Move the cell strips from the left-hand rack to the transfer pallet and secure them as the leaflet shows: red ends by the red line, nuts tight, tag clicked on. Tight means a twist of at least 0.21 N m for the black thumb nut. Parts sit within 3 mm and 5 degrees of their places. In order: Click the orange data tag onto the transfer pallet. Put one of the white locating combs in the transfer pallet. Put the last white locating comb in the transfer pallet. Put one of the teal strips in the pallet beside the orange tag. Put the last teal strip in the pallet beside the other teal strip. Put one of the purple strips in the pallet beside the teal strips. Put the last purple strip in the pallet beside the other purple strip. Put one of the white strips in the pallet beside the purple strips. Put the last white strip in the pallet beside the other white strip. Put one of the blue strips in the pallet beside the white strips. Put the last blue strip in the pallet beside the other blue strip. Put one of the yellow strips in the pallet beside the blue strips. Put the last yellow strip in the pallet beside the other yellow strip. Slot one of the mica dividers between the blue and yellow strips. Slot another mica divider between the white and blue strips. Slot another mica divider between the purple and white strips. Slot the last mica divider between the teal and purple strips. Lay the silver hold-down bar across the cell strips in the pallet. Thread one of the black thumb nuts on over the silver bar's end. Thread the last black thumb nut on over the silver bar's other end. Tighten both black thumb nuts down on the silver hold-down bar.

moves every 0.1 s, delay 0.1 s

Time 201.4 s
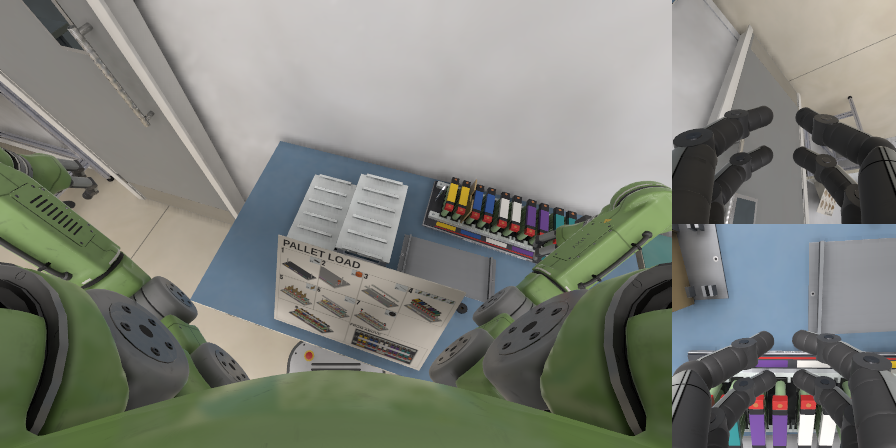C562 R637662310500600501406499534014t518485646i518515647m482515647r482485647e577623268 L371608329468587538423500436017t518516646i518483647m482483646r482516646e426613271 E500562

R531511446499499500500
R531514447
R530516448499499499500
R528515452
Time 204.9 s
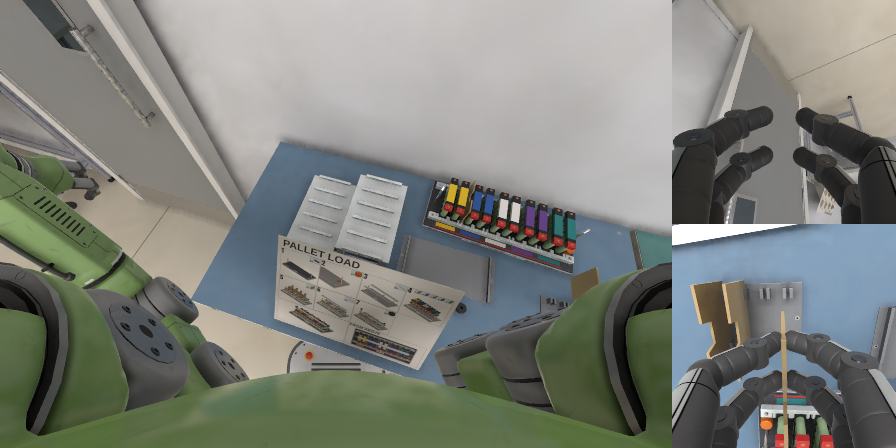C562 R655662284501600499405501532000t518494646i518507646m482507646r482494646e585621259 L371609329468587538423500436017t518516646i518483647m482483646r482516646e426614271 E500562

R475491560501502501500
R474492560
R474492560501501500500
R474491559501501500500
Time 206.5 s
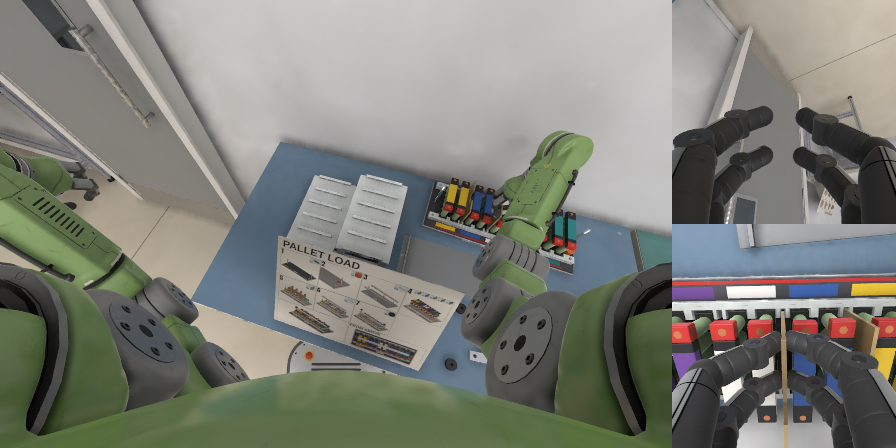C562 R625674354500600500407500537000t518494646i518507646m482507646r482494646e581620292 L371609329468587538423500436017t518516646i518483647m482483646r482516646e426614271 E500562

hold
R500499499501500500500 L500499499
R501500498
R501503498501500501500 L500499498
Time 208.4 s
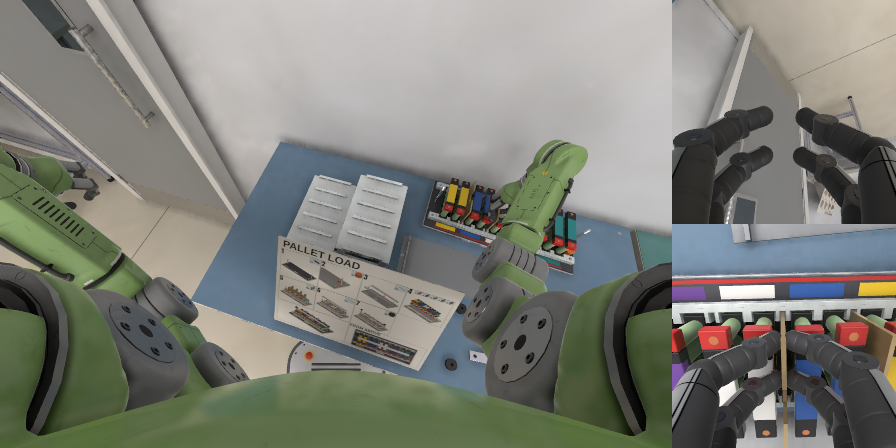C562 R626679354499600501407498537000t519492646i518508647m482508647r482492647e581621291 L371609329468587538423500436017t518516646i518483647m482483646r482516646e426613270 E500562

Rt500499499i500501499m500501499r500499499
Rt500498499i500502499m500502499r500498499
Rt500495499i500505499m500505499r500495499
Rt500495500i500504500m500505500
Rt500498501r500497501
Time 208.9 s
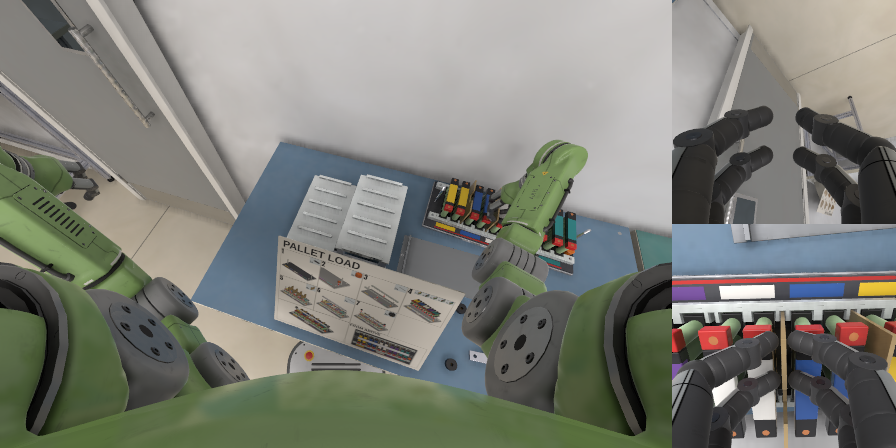C562 R626679354499600501407498537009t518487645i518512646m482512646r482488646e581622291 L371609329468587538423500436017t518516646i518483647m482483646r482516646e426613270 E500562

hold
Rt500500501
hold
hold
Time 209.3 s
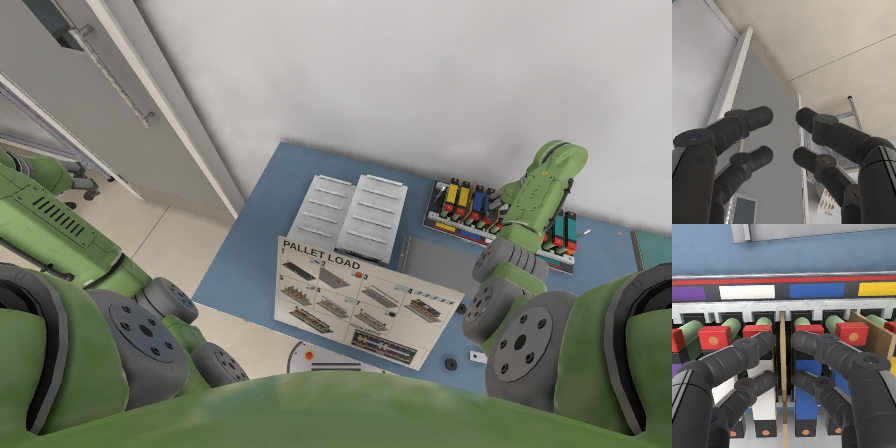C562 R626679354499600501407498537011t518486647i518513646m482514646r482486647e581622291 L371609329468587538423500436017t518516646i518483647m482483646r482516646e426613271 E500562

hold
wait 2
R501491497
R502477495
R507472484t500499500i500501501r500499500
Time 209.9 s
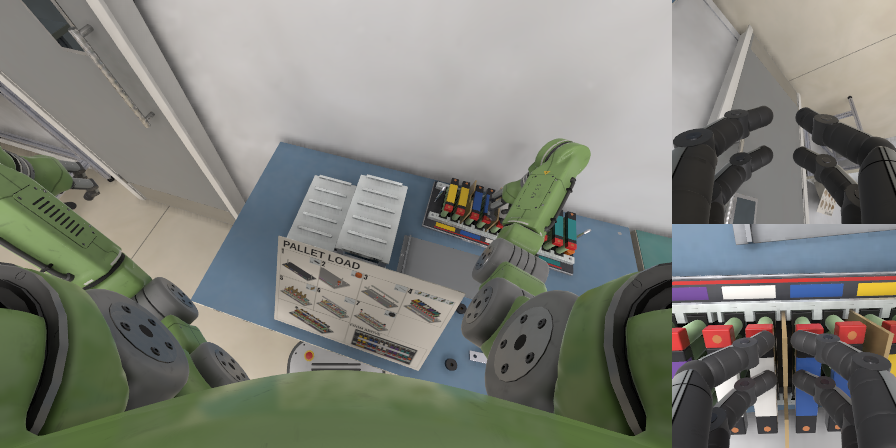C562 R626676354499600501407498537012t518486647i518514646m482514646r482486647e581621291 L371609329468587538423500436017t518516646i518483647m482483646r482516646e426613270 E500562

R515476467
R523485453499499500500i500501500
R527496446
R528504443499499500500
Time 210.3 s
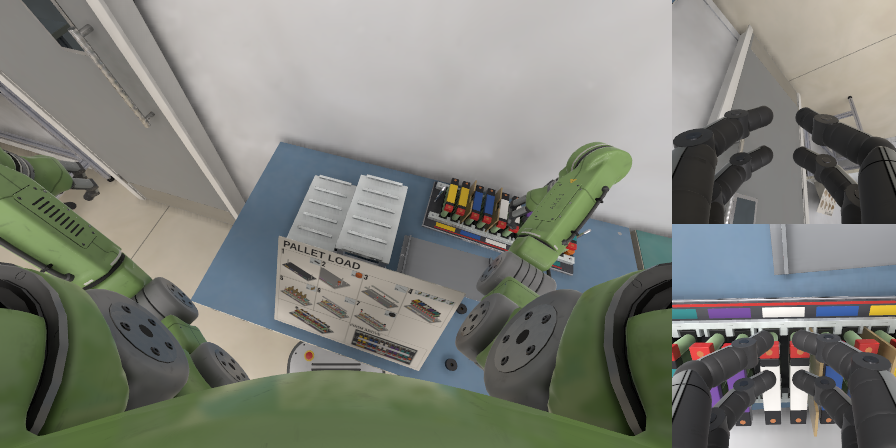C562 R634668339500600502407499537014t518485647i518515647m482514646r482485647e583622284 L371609329468587538423500436017t518516646i518483647m482483646r482516646e426613270 E500562

R528506443499498500500
R529505443
R528505443499499500500
R528505443499499500500
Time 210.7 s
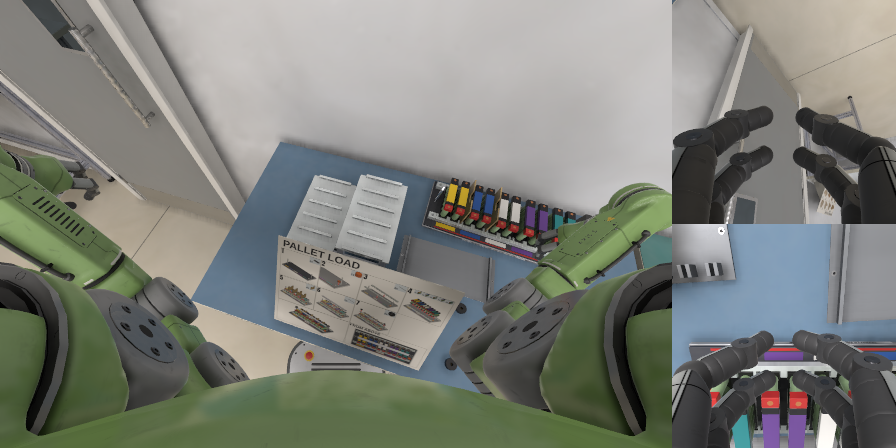C562 R646670315499600502406499535014t518485647i518515646m482514646r482485647e584625273 L371609329468587538423500436017t518516646i518483647m482483646r482516646e426613271 E500562

R528505443
R528505443499499499500
R528505443
R527504446499499499500
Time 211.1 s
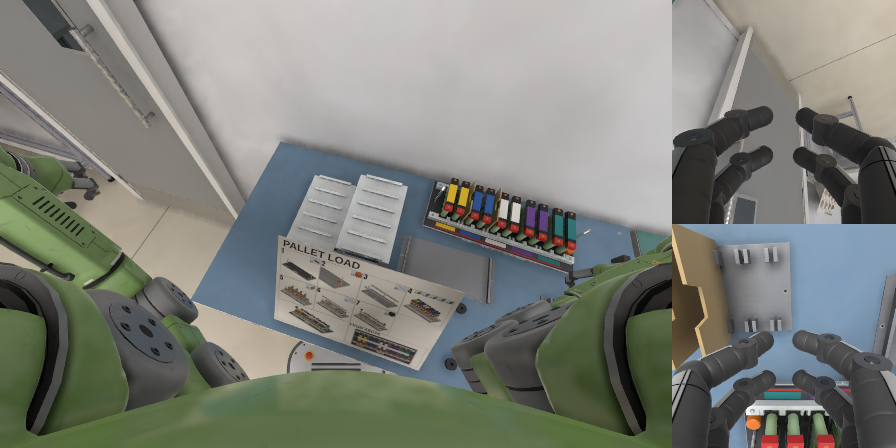C562 R658673290499600501406499533014t518485647i518515646m482514646r482485647e587626263 L371609329468587538423500436017t518516646i518483647m482483646r482516646e426613271 E500562

R525504450499499499500
R520504457
R515502467499499500500
R509500481
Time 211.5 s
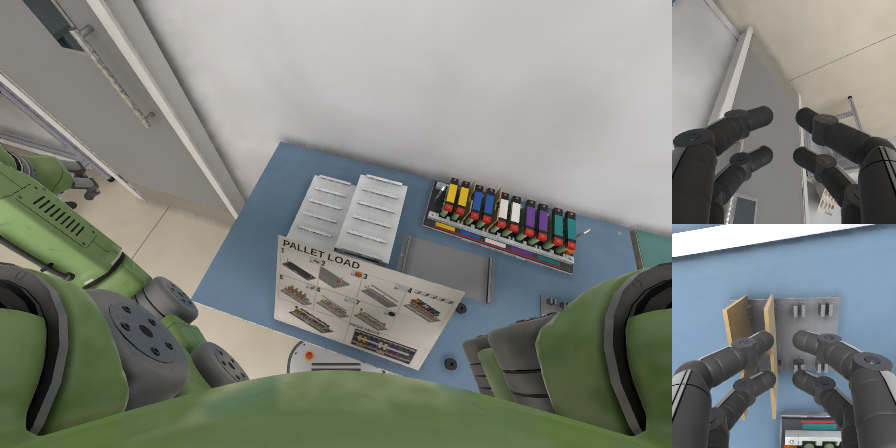C562 R668675270499600501405499532014t518485647i518515646m482514646r482485647e593625256 L371609329468587538423500436017t518516646i518483647m482483646r482516646e426613271 E500562

R503499492
hold
hold
hold
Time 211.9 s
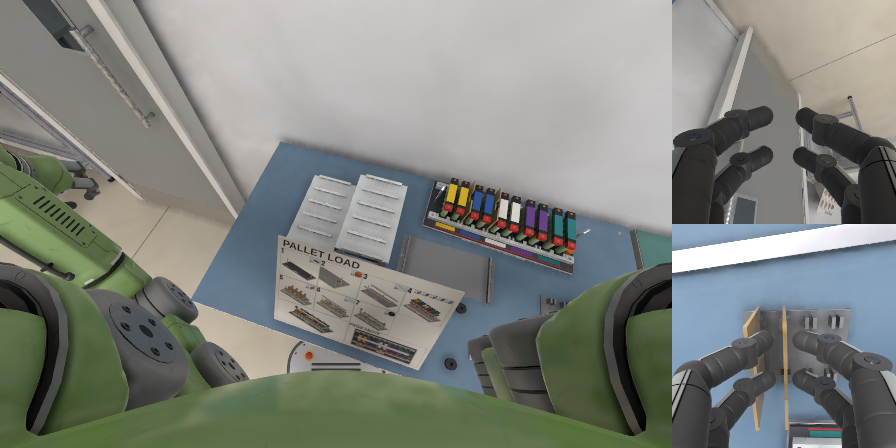C562 R669675267499600500405499532014t518485647i518515646m482514646r482485647e595624255 L371609329468587538423500436017t518516646i518483647m482483646r482516646e426613271 E500562

hold
hold
R499501499
hold
hold
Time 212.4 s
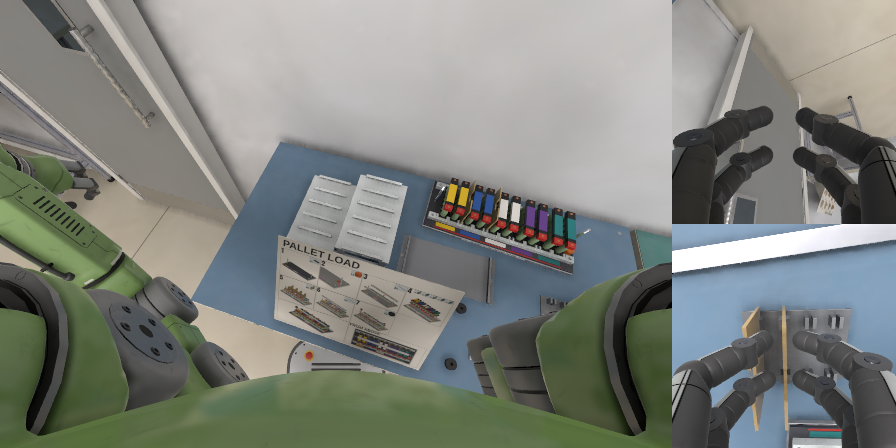C562 R669675267499600500405499532014t518485647i518515646m482514646r482485647e594624255 L371609329468587538423500436017t518516646i518483647m482483646r482516646e426613271 E500562

hold
R499506500
R498514499500500499500t500503500i500498500m500498500r500504500
R499516499t500505500i500496500m500496500r500506500
R499513499t500505500i500496500m500495500r500506500
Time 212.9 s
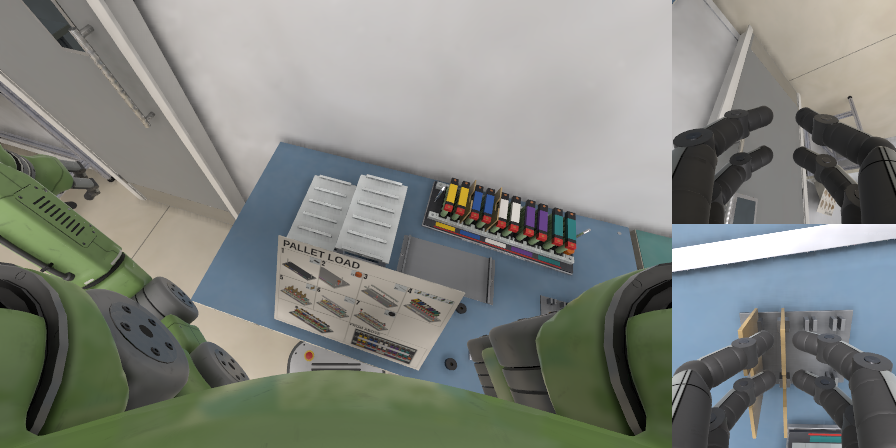C562 R669678267500600500405500532013t518486647i518514646m482514646r482486647e594625255 L371609329468587538423500436017t518516646i518483647m482483646r482516646e426613271 E500562

R500507499t500505500i500495500m500495500r500506499
Rt500505500i500495500m500495500r500506499
R499499499t500505500i500495500m500495500
Rt500505498i500492497m500492497r500508497
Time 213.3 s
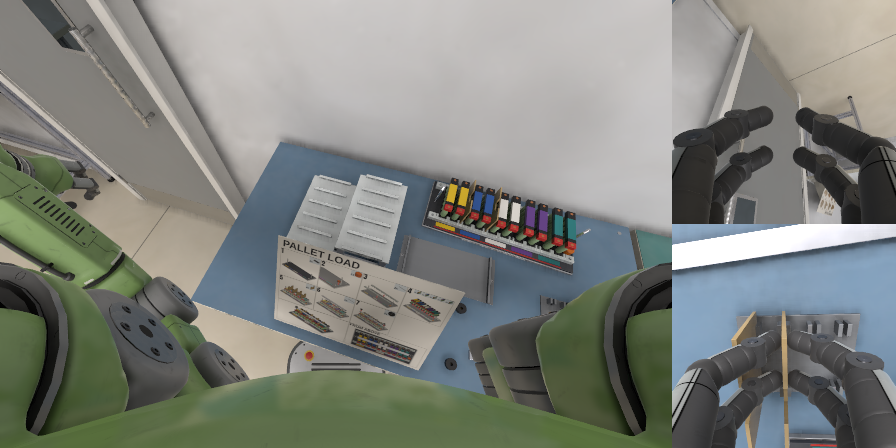C562 R669682267500600500405500532002t518492647i518510647m482510647r482492647e593626255 L371609329468587538423500436017t518516646i518483647m482483646r482516646e426613271 E500562

Rt500516490i500476486m500476486r500524486
Rt500526482i500463474m500463473r500537473
Rt500528480i500461470m500460470r500540469
Rt500527482i500462471m500461471r500539470
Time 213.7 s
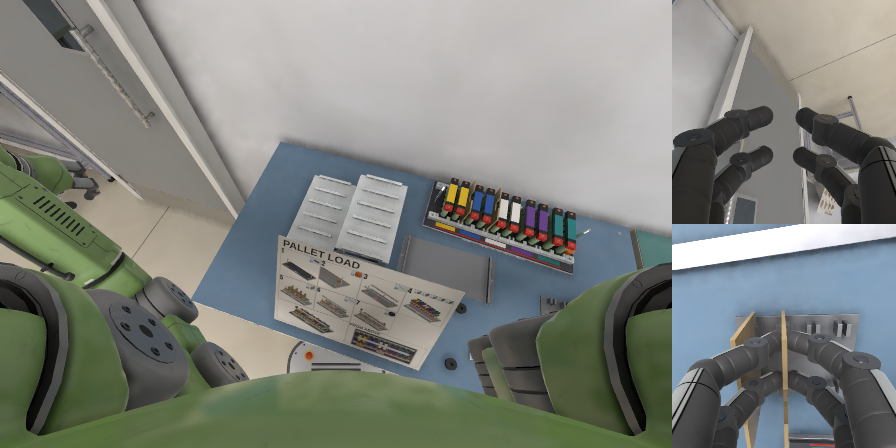C562 R669682267500600500405500532000t518494646i518508646m482507646r482494646e593626255 L371609329468587538423500436017t518516646i518483647m482483646r482516646e426613271 E500562

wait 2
Ri500462472
R500496499
R500483499
R499468500
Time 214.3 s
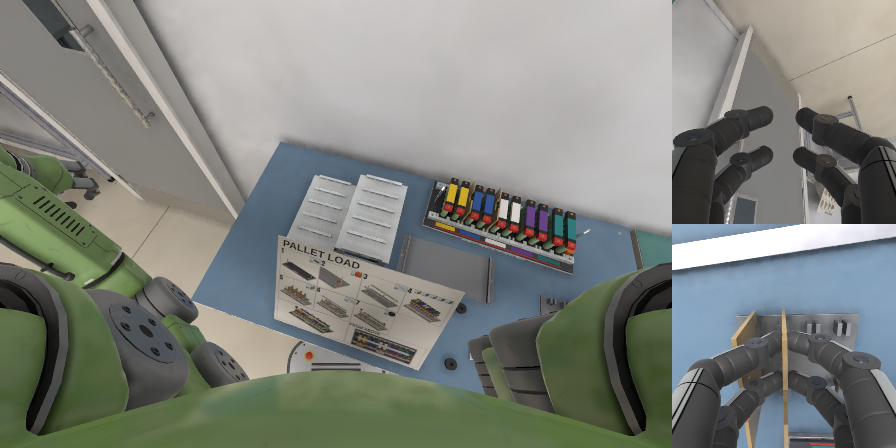C562 R669681267500600500405500532000t518494645i518508646m482507646r482494646e593626255 L371609329468587538423500436017t518516646i518483647m482483646r482516646e426613271 E500562

R496456508
R492452519
R487463537500501501500
R482478552
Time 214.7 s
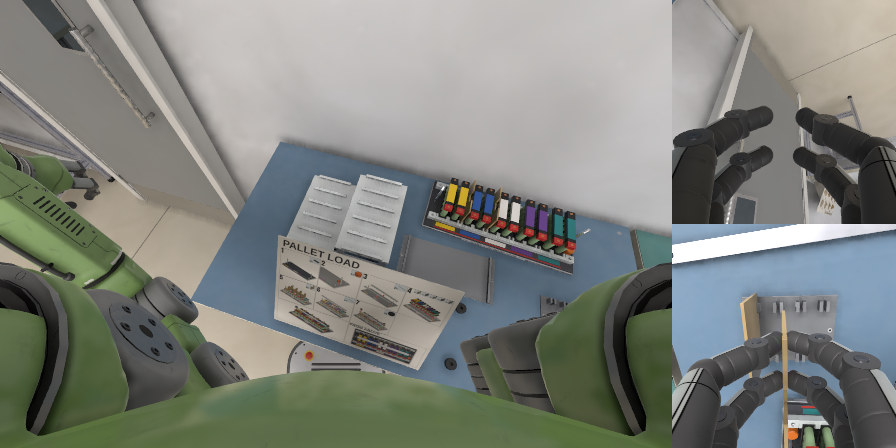C562 R667663273501600500405501532000t518494645i518508646m482507646r482494646e594622257 L371608329468587538423500436017t518516646i518483647m482483646r482516646e426613271 E500562

R481486559500501501500
R481488560501501500500
R481489560501501500500
R480490560501502500500e498489527
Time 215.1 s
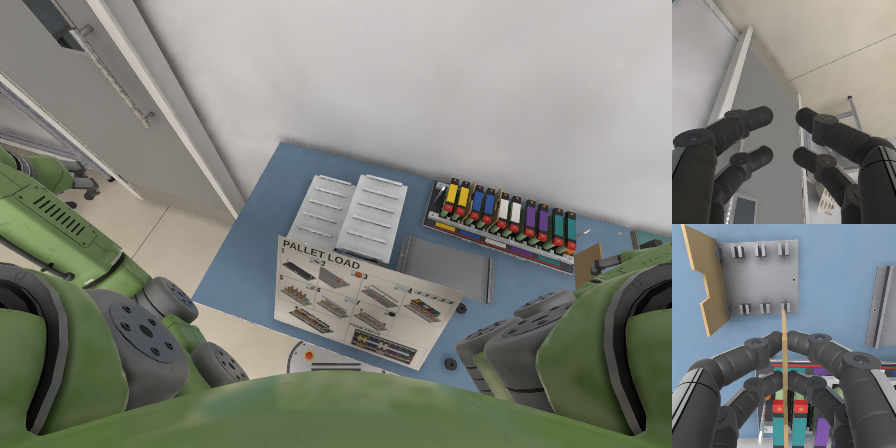C562 R659657299501600500406501534000t518494645i518508646m482507646r482494646e593619266 L371609329468587538423500436017t518516646i518483647m482483646r482516646e426613271 E500562

R480491559
R479492559501501500500
R479493559501501500500
R480496558501501500500
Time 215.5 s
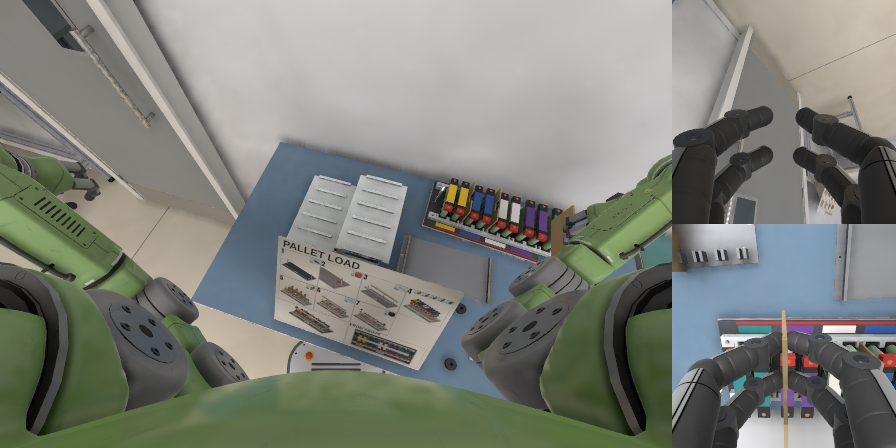C562 R651654325500600499407501536000t518494645i518508646m482507646r482494646e592615279 L371609329468587538423500436017t518516646i518483647m482483646r482516646e426614271 E500562

R483505552501501500500
R486516541502501500500
R492531523502501500500
R498540506
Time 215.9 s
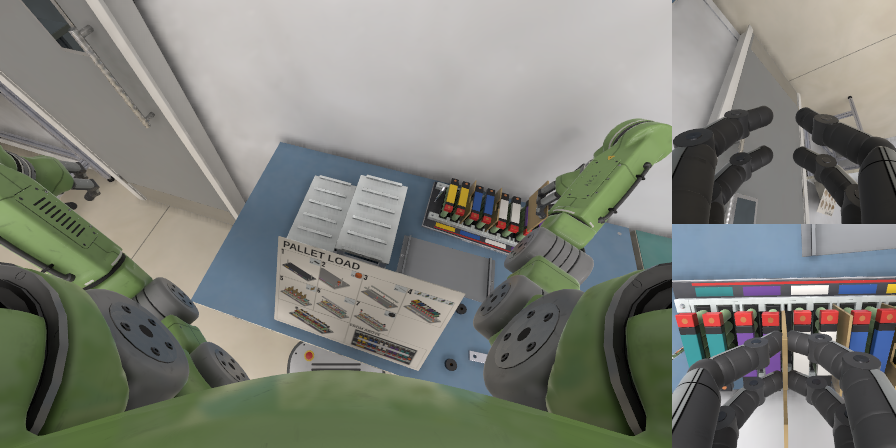C562 R644659346500600499407500537000t518494645i518508646m482507646r482494646e592611291 L371609329468587538423500436017t518516646i518483647m482483646r482516646e426614270 E500562

R500537498
R500528497
R500514498
hold
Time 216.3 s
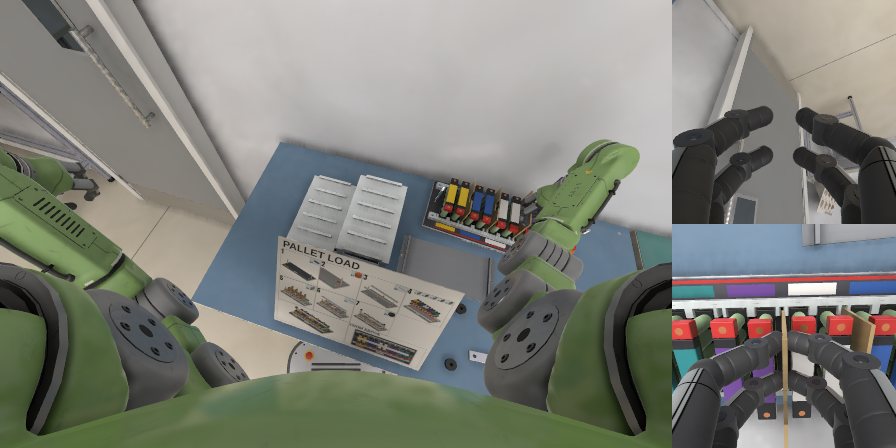C562 R644674347500600500407500538000t518494645i518508646m482507646r482494646e591615291 L371609329468587538423500436017t518516646i518483647m482483646r482516646e426614270 E500562

R500499499
hold
R500499498
R500501498501500500500
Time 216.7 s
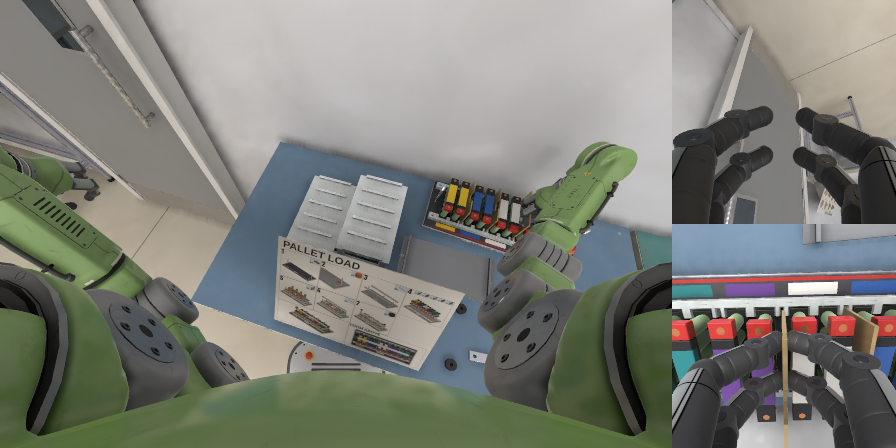C562 R644674347500600500407500538000t518494645i518508646m482507646r482494646e591616291 L371609329468587538423500436017t518516646i518483647m482483646r482516646e426614270 E500562

R501503498501499500500
R501504498501499501500
R500505498
R500505499
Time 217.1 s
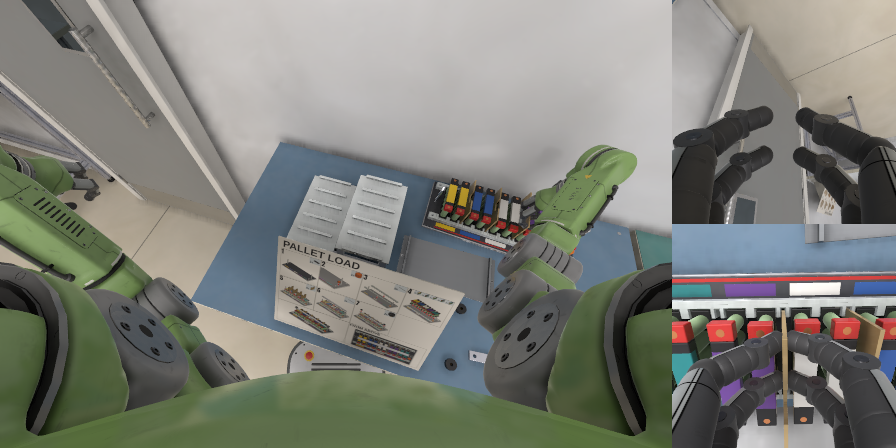C562 R645676347499600501407499537000t518494645i518508646m482507646r482494646e591616291 L371609329468587538423500436017t518516646i518483647m482483646r482516646e426614271 E500562

R499505499
R499504499
R499504498
R499504498
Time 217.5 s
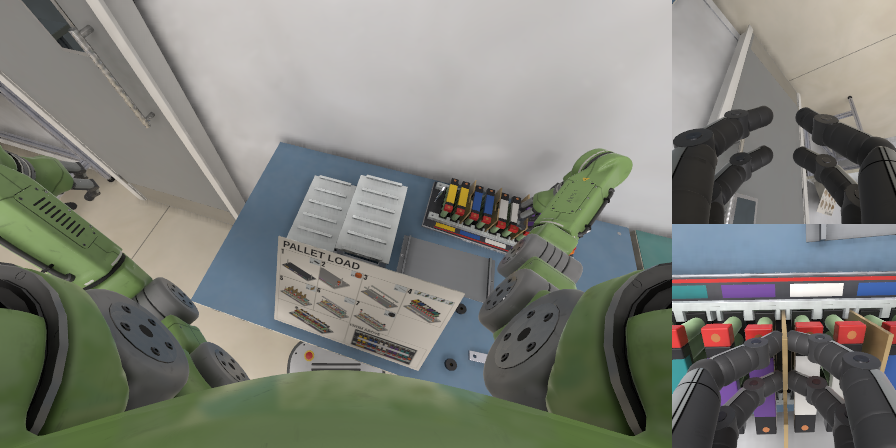C562 R645678347499600501407499537000t518494645i518508646m482507646r482494646e591616291 L371609329468587538423500436017t518516646i518483647m482483646r482516646e426614270 E500562

R499503499
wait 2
Rt500524485i500464475m500464474r500536474
Rt500511495i500482491m500482491r500518491
Rt500499500i500500501m500500501r500501500
Ri500501500m500501500r500499500
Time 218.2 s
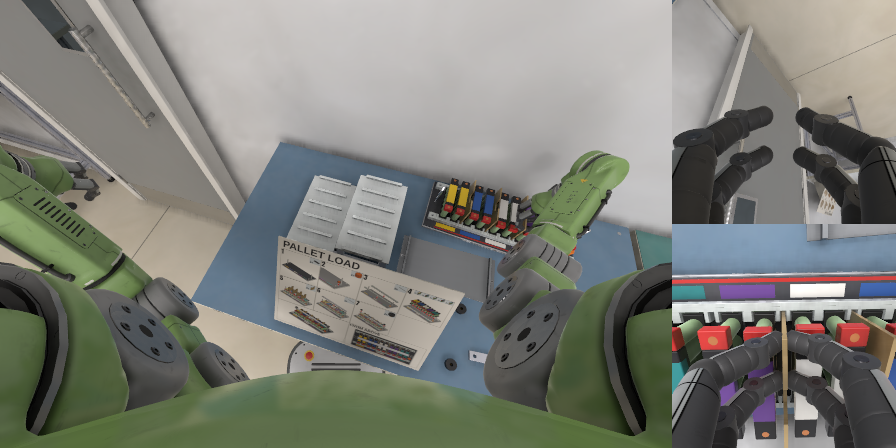C562 R645680347499600501407499537000t518494646i518508646m482507646r482494646e591617291 L371609329468587538423500436017t518516646i518483647m482483646r482516646e426614270 E500562

Rt500499499i500501499m500501499r500499499
Rt500499499i500501499m500501499r500499499
Rt500497499i500503499m500503499r500497499
Rt500497500i500504500m500504500r500497500
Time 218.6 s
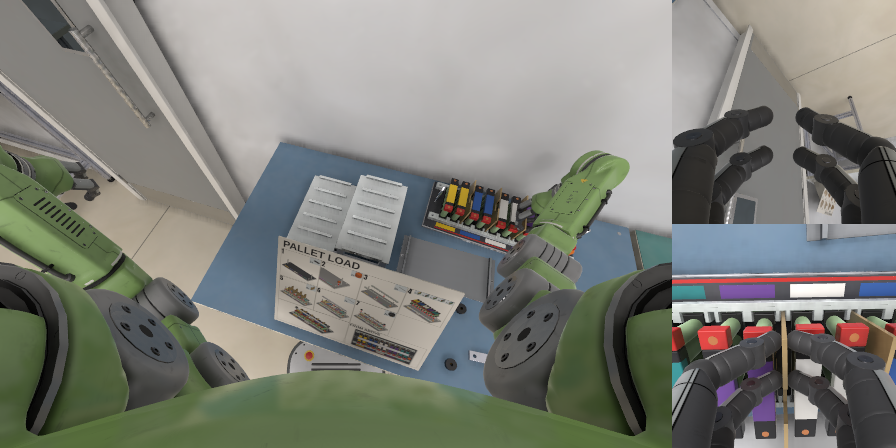C562 R645680347499600501407499537003t518491646i518510646m482510646r482491646e591617291 L371609329468587538423500436017t518516646i518483647m482483646r482516646e426614271 E500562

Ri500502500m500503500r500497500
Rt500498501i500501501r500497501
Rt500498501i500501501
Rt500498501m500501501
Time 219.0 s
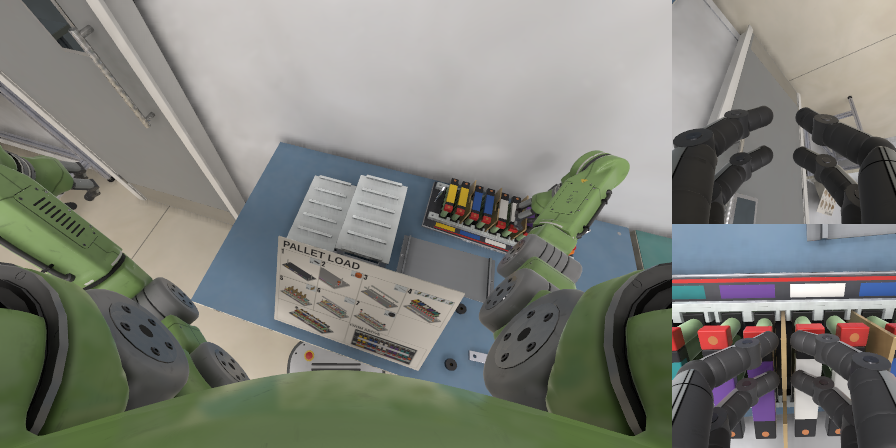C562 R645680347499600501407499537009t518488646i518513646m482513646r482488646e591617291 L371609329468587538423500436017t518516646i518483647m482483646r482516646e426614270 E500562

Rr500499500
Rt500499500
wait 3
R500489496
R502474493t500499500i500501500m500501500r500499500
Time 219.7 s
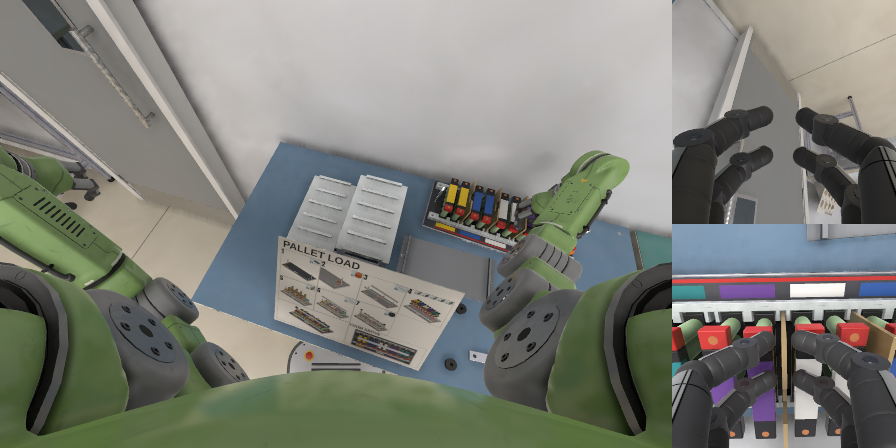C562 R645679347499600501407499537012t518486646i518514647m482514647r482486646e591617291 L371609329468587538423500436017t518516646i518483647m482483646r482516646e426614270 E500562

R508471478
R516478459500499500500
R521490445
R524499440499499500500
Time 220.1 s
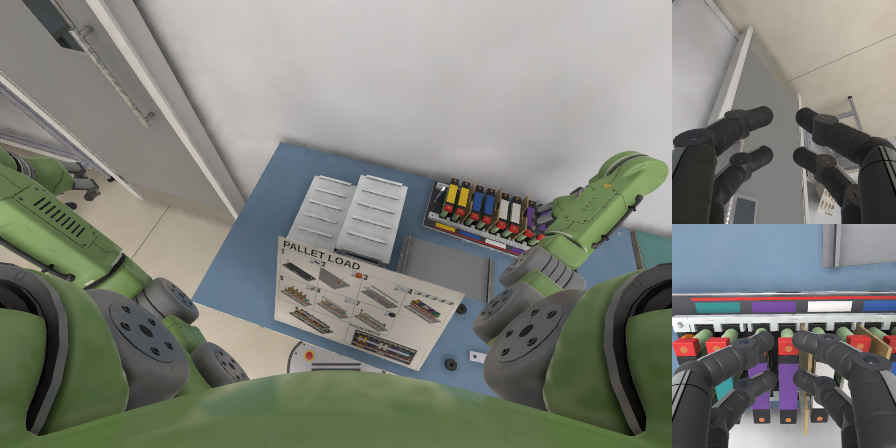C562 R650669334500600502407499536013t518485646i518515647m482515647r482485646e592618285 L371609329468587538423500436017t518516646i518483647m482483646r482516646e426614270 E500562

R525504438
R525506438499499500500
R523506439499498500500
R523505439
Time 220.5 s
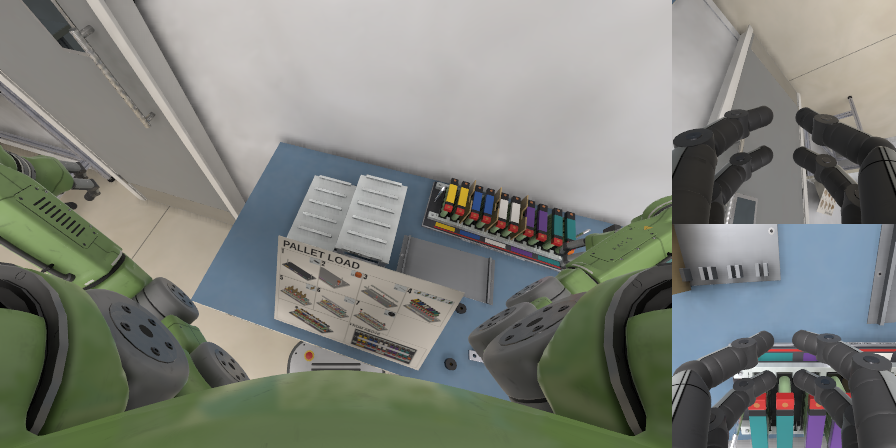C562 R660671308500600502406499534013t518485646i518515647m482515647r482485646e593622273 L371609329468587538423500436017t518516646i518483647m482483646r482516646e426614271 E500562

R524506438499499500500
R524506438499499500500
R523505441499499499500
R521504445499499499500
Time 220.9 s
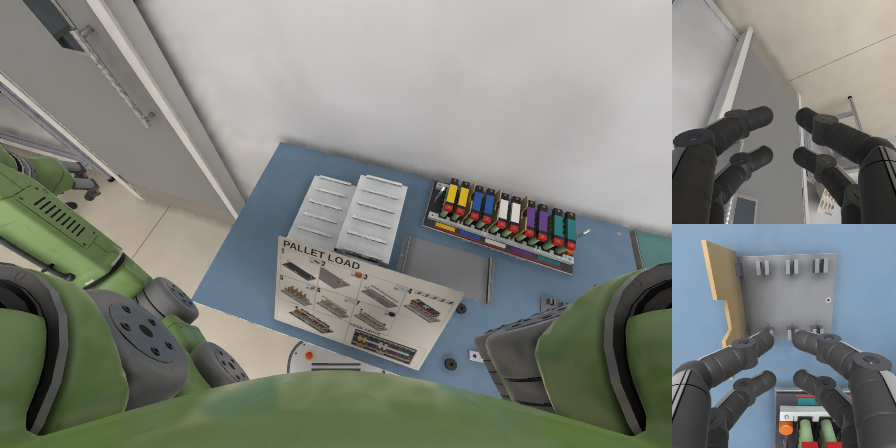C562 R671674282499600501405499533014t518485646i518515647m482515647r482485646e597623262 L371609329468587538423500436017t518516646i518483647m482483646r482516646e426614271 E500562

R517503455
R512502467
R507500482
R501500493
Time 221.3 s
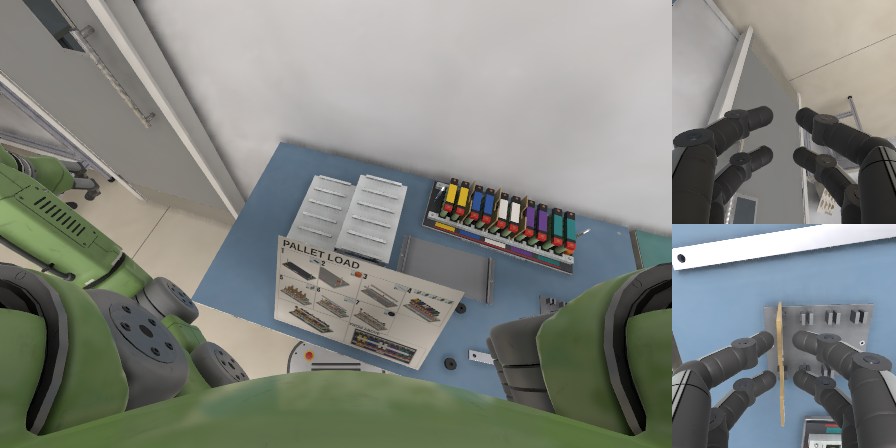C562 R677675265500600501405499532014t518485646i518515647m482515647r482485646e601621255 L371609329468587538423500436017t518516646i518483647m482483646r482516646e426614271 E500562

hold
R499499500
hold
R499504499
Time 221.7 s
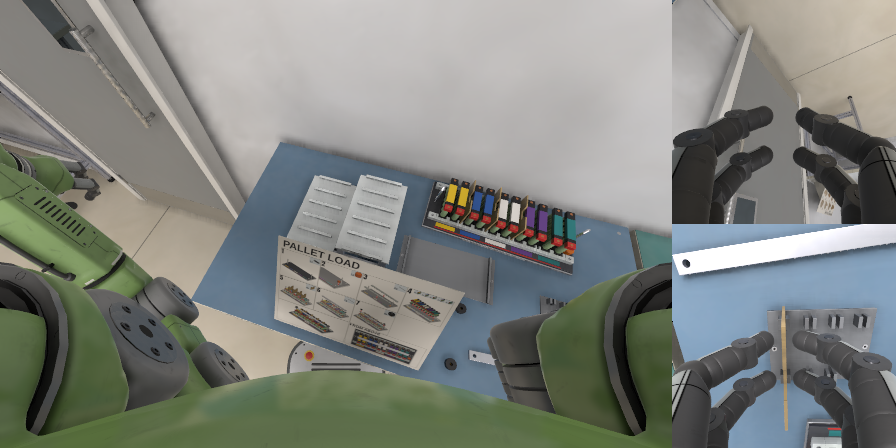C562 R678675264500600501405500532014t518485646i518515647m482515647r482485646e602621254 L371609329468587538423500436017t518516646i518483647m482483646r482516646e426614271 E500562

R499511499499500500500t500501500i500499500m500498500r500501500
R499515499t500504500i500495500m500494500r500505500
R499514500t500504500
R499510500t500504500i500495500m500494500r500505500
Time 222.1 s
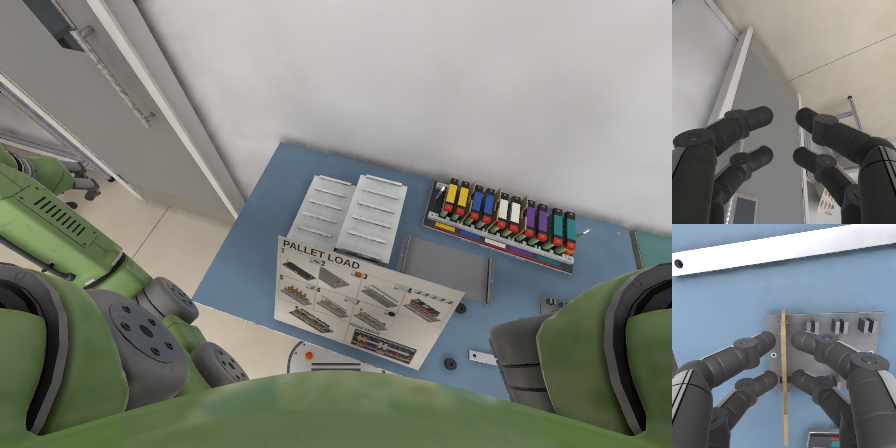C562 R677681264500600500405500532009t518488646i518512647m482512647r482488647e601622254 L371609329468587538423500436017t518516646i518483647m482483646r482516646e426614271 E500562

Rt500504500i500495500m500494500r500505500
Rt500504500i500495500m500494500r500505500
Rt500501500i500496499m500496499r500502499
Rt500512494i500481490m500480489r500519490
Rt500523486i500467478m500466476r500534478
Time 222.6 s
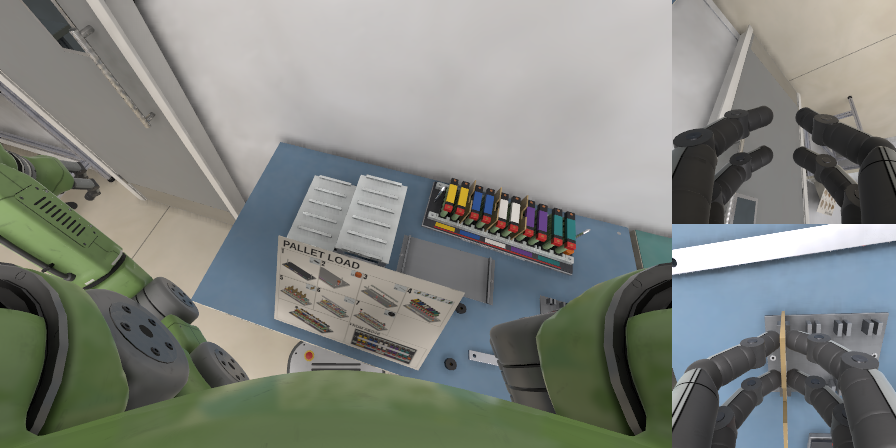C562 R677682264500600500405500532001t518491647i518508647m482507648r482491647e601622254 L371609329468587538423500436017t518516646i518483647m482483646r482516646e426614271 E500562

Rt500529481i500461470m500459468r500541469
Ri500462471m500460469r500540470
hold
Rr500539471
Rt500527483
hold
R499494499
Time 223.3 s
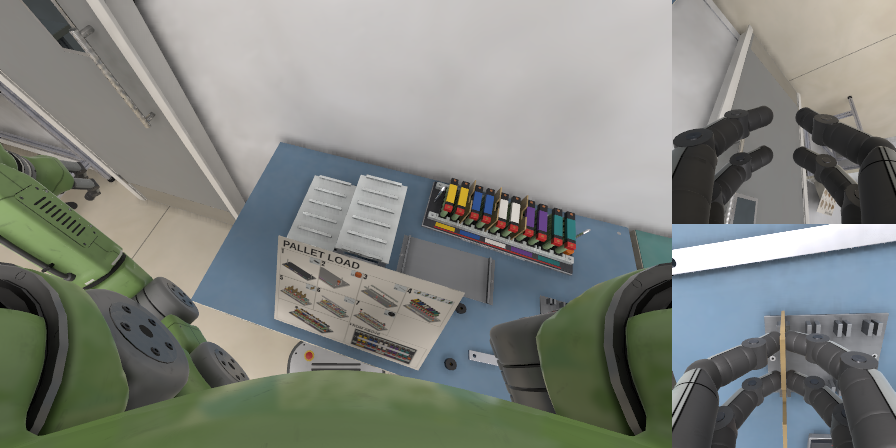C562 R677682264500600500405500532000t518493645i518506646m482506646r482493646e601622254 L371609329468587538423500436017t518516646i518483647m482483646r482516646e426614271 E500562

R499480499
R498465503
R496454514
R493454530
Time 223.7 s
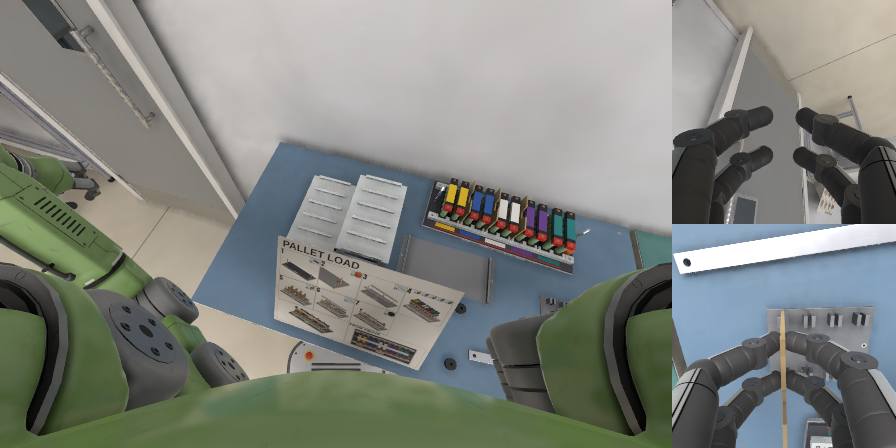C562 R677672265500600500405501532000t518493645i518506646m482506646r482493646e601621255 L371609329468587538423500436017t518516646i518483647m482483646r482516646e426614271 E500562

R490468548500501500500
R488482559
R487488564501501501500 L499500500
R487489564501502501500
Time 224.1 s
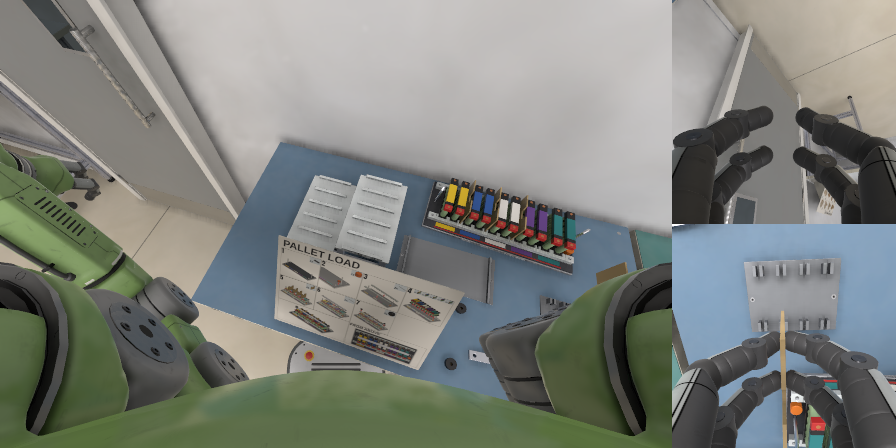C562 R673660287501600499406501533000t518493645i518506646m482506646r482493646e602617263 L371609329468587538423500436017t518516646i518483647m482483646r482516646e426614271 E500562

R486490563
R486489562501501500500
R486489562501501499500
R487492561501502499500
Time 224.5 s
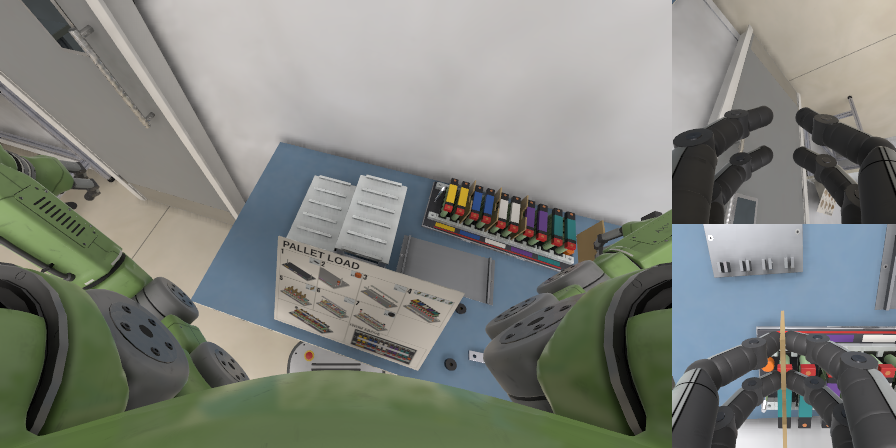C562 R668656315500600499406500535000t518493645i518506646m482506646r482493646e602612276 L371609329468587538423500436017t518516646i518483647m482483646r482516646e426614271 E500562

R488501557
R489513547
R493529528502501500500
R497539510
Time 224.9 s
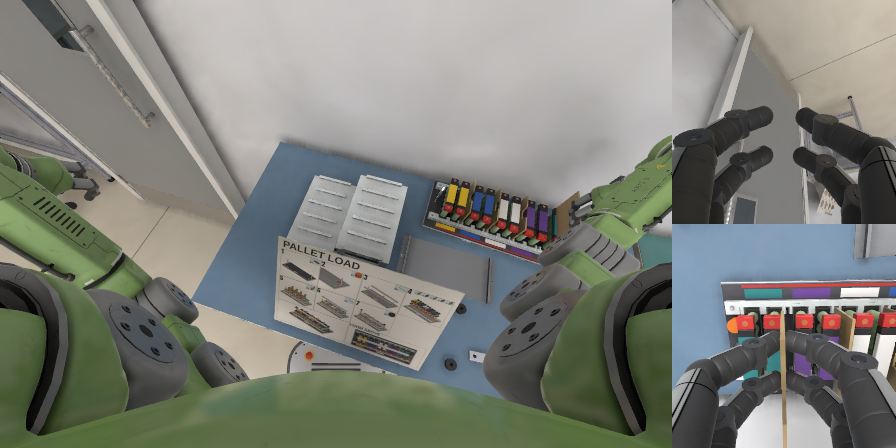C562 R663660338500600499407500537000t518493645i518506646m482506646r482493646e603605289 L371609329468587538423500436017t518516646i518483647m482483646r482516646e426614270 E500562

R500536501
R500526498
R500512497
hold
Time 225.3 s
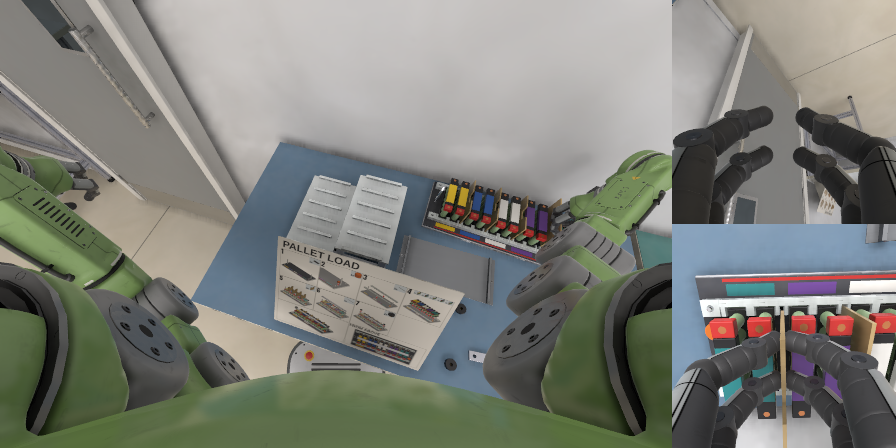C562 R663674339499600500407500538000t518493645i518506646m482506646r482493646e603606291 L371609329468587538423500436017t518516646i518483647m482483646r482516646e426614271 E500562

R499499499
hold
R499500499
R500501498
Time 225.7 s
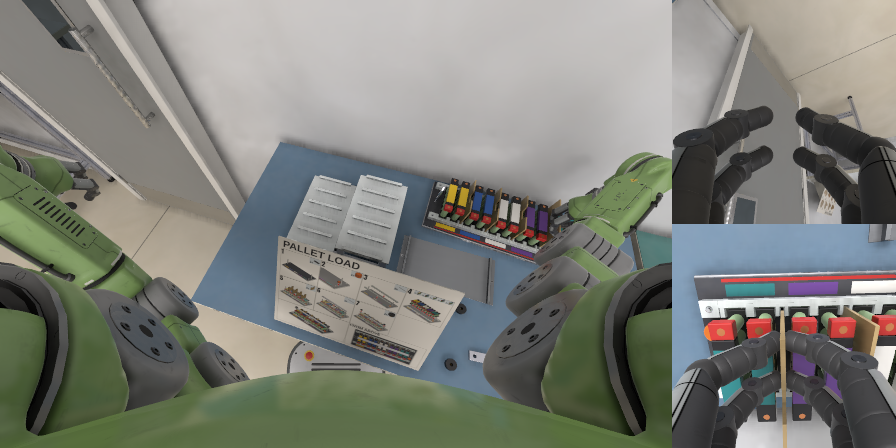C562 R663674339500600500407500538000t518493645i518506646m482506646r482493646e603607291 L371609329468587538423500436017t518516646i518483647m482483646r482516646e426614270 E500562

R500503498501499500500
R499504498
R499505498
R499505499
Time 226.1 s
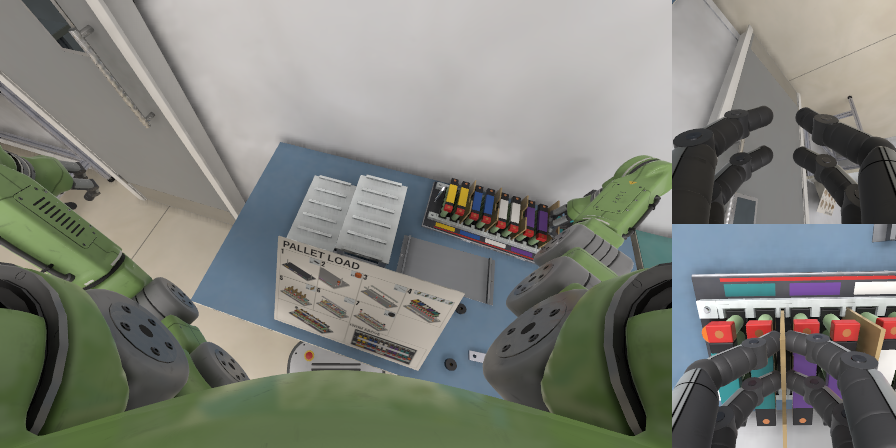C562 R663676339500600501407500537000t518493645i518506646m482506646r482493646e603607290 L371609329468587538423500436017t518516646i518483647m482483646r482516646e426614271 E500562

R499504499
R499503499
R499503499
R499504499
